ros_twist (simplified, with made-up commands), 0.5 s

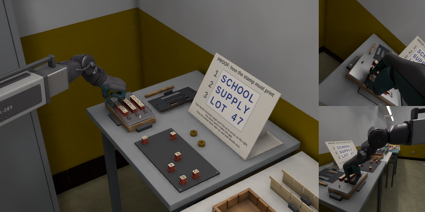R 626 312 50, -1 2 -100, 99 10 0, 0, tips 15 34 122, 16 64 122, 7 33 70, -8 28 65, -17 31 56. Base. Camera 237 -1026 963, 32 76 -56, 91 -41 -4

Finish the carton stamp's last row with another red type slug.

twist: {linear: {x: -0.006, y: -0.001, z: 0.000}, angular: {x: 0.00, y: 0.00, z: 0.00}}
gripper: {position: 0.014}
thumb: {thumb_x: 0.000, thumb_y: -0.019, thumb_z: 0.001}
index: {index_x: -0.002, index_y: 0.024, index_z: 0.001}
middle: {middle_x: 0.000, middle_y: 0.005, middle_z: 0.023}
ring: {ring_x: -0.002, ring_y: 0.002, ring_z: 0.019}
little: {little_x: -0.004, little_y: 0.000, little_z: 0.014}
cmd_vel: {linear: {x: 0.000, y: 0.000}, angular: {z: 0.000}}
